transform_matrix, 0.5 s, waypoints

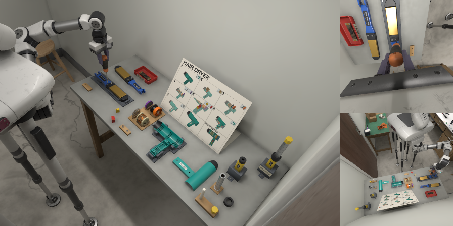R 650 -27 211, 2 0 -100, -99 17 -2, 31. Base. Camera -140 -793 1021, 60 27 -75, 48 -87 7
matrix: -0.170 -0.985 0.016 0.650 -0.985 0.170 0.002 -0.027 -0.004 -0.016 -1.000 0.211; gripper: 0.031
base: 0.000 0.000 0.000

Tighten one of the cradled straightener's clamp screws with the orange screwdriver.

matrix: -0.980 -0.199 0.004 0.650 -0.199 0.980 0.001 -0.025 -0.004 0.000 -1.000 0.205; gripper: 0.021
